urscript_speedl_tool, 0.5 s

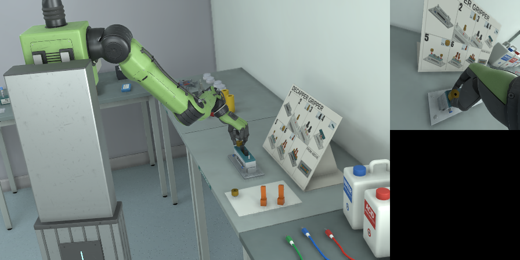R 91 899 1950, 1 100 7, 90 2 -44, 7, tips 9 31 124, 17 62 125, 7 44 68, -10 40 60. Base. Camera 979, -4 39 92, 100 10 0

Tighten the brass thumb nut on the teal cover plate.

speedl(in_tool([0.001, 0.000, 0.000, 0.00, 0.01, 0.07]), a=5)
rq_move(255)
set_thumb([-0.009, -0.038, 0.024])
set_index([-0.008, 0.035, 0.024])
set_middle([0.000, 0.000, -0.005])
set_ring([0.000, 0.002, -0.005])
set_base([0.000, 0.000, 0.000])
